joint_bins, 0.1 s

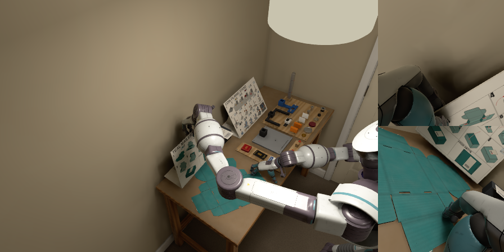R joints 43 40 -51 123 17 -76 43, 581 -84 6, 4 -4 -100, 96 29 3, 119, tips 23 -20 150, 30 135 152, 5 135 153. L joints 106 24 -78 61 59 -75 47, 974 137 309, -7 -1 -100, -98 -16 7, 0, tips 22 -47 153, 29 -63 155, 5 -64 154. Torso joints 512. Base. Camera 35 973 1493, 56 -49 -66, -71 -70 -8

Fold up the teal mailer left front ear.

128 128 128 128 128 128 128 255 128 130 128 128 127 128 128 128 128 128 128 128 128 128 128 128 0 127 129 129 128 128 128 128 128 128 128 128 128 128
